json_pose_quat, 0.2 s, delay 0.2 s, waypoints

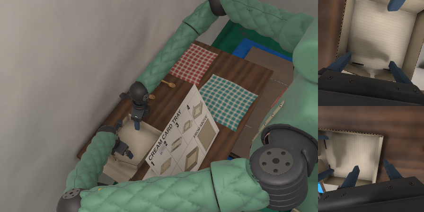R 700 -71 75, 2 5 -100, 25 -97 -5, 70. L 712 84 34, -2 -28 -96, -100 7 0, 110. Base. Camera 136 738 1534, 29 -51 -81, -87 -49 -1
{"right": {"position": [0.700, -0.071, 0.075], "rotation": [0.025, -0.992, -0.125, -0.012], "gripper": 0.070}, "left": {"position": [0.712, 0.084, 0.034], "rotation": [0.103, 0.673, -0.726, 0.097], "gripper": 0.110}, "base": [0.000, 0.000, 0.000]}

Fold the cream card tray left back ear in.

{"right": {"position": [0.700, -0.063, 0.074], "rotation": [0.045, -0.968, -0.246, -0.024]}, "left": {"position": [0.715, 0.091, 0.057], "rotation": [0.073, 0.670, -0.736, 0.065]}, "base": [0.000, -0.001, 0.001]}
